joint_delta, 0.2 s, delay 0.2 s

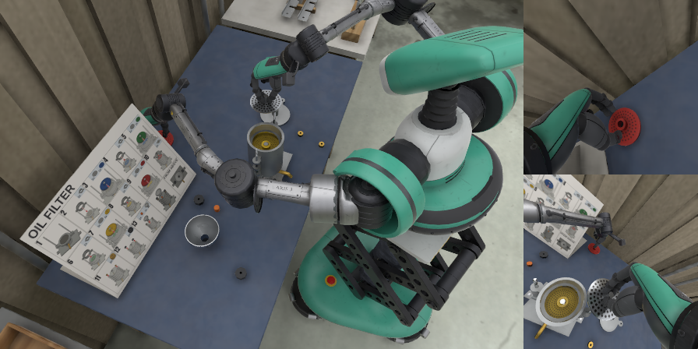R joints 122 12 -86 100 78 -79 69, 460 131 1039, -2 2 -100, 92 38 -1, 4, tips 16 37 124, 24 54 125, 6 59 125, -10 43 55, -22 42 51. L joints 88 36 -75 51 52 -60 45, 741 347 830, 0 0 -100, -92 -40 0, 37, tips 15 -20 124, 24 -73 125, 6 -73 126, -10 -40 66, -21 -39 60. Torso joints 184. Base. Camera -40 643 1810, 37 -37 -85, -71 -71 -1

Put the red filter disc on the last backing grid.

R506406480508478497605496t499510497i499497499m500492496r500500500l500500500 L502501500502500498501499t500500500m500500500r500500500l501500499 T499 B500500500
